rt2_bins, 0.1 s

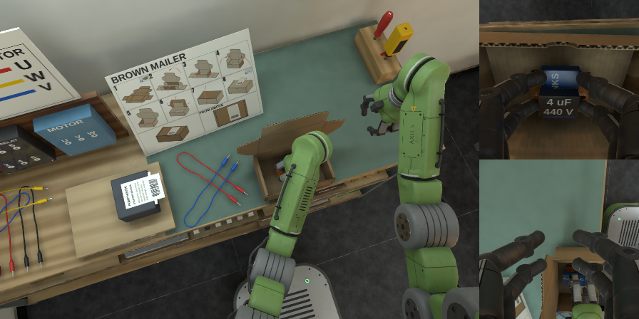R 550 -296 220, 9 0 -100, -100 0 -9, 30, tips 18 -23 147, 18 23 147, -18 23 146, -18 -23 146. L 503 -79 53, 7 0 -100, 0 100 0, 31, tips 18 26 145, 18 -21 144, -18 -30 146, -18 30 146. Base. Camera 259 161 1092, 30 -8 -95, -26 -97 0

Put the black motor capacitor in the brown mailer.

0 128 128 128 128 128 128 194 128 128 128 128 128 128 128 128 128 128 128 128 128 128 128 128 128 128 118 128 129 128 128 127 129 128 126 128 128 130 128 128 128 128
